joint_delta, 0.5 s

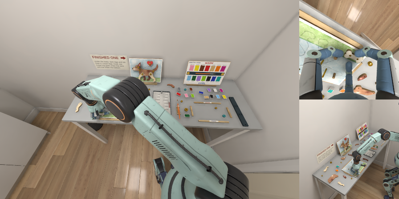R joints -44 52 63 -8 58 -28, 441 448 24, 0 0 -100, 25 97 0, 31, tips 0 -24 133, 21 11 133, -20 11 133. Torso joints 228. Base. Camera 46 195 665, 57 -12 -81, -21 -98 0

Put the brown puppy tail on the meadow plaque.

R542416576510504488501t500500500i500500500m500500500
